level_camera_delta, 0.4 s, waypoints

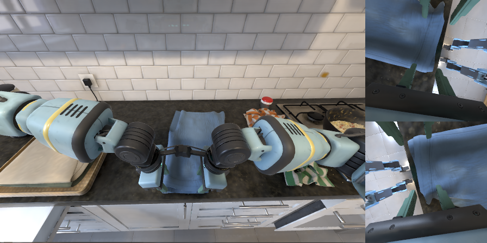R 61 438 196, -21 98 4, 0 -4 100, 47. L -59 437 198, 21 98 4, -1 5 -100, 45. Base. Head 0 42. Camera 1413, 0 67 74, 100 0 0

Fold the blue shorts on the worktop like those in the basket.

R499515503499500501503 L504515498499500500504 B500500500
